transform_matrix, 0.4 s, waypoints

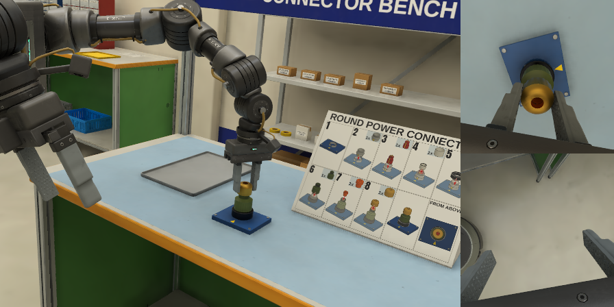R 385 -426 305, 42 2 -91, 66 -69 30, 110. L 635 147 98, 0 0 -100, -89 -45 0, 37. Base. Camera 575 -962 551, 1 95 -32, 100 1 8
right matrix: 0.616 0.665 0.423 0.385 0.727 -0.686 0.019 -0.426 0.303 0.297 -0.906 0.305; gripper: 0.110
left matrix: 0.446 -0.895 -0.003 0.635 -0.895 -0.446 0.001 0.147 -0.002 0.002 -1.000 0.098; gripper: 0.037
base: 0.000 0.000 0.000

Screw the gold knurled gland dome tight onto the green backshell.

right matrix: 0.616 0.664 0.424 0.385 0.727 -0.686 0.019 -0.426 0.303 0.297 -0.905 0.305
left matrix: 0.231 -0.973 -0.001 0.635 -0.973 -0.231 0.002 0.147 -0.002 0.001 -1.000 0.098; gripper: 0.026
